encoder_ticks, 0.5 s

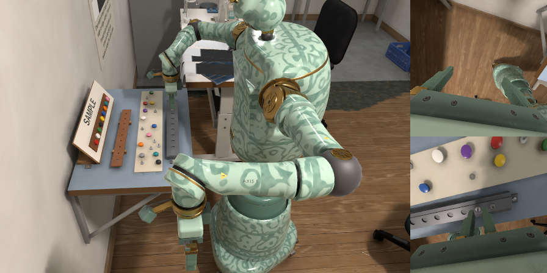R joints 74 58 -81 128 108 -108 105, 373 -234 900, -1 0 -100, -3 -100 0, 18. L joints 31 101 -20 100 137 -111 43, 365 546 1056, 0 0 -100, 0 -100 0, 110. Torso joints 315. Base. Camera 400 966 1712, -11 -76 -64, -99 12 3
2894,2712,1128,3503,3282,821,3242,18,2397,3201,1823,3190,3609,780,2534,110,315,0,0,2048

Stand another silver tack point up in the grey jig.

2893,2744,1188,3274,3315,841,2968,18,2397,3201,1823,3190,3609,780,2534,110,315,0,0,2048
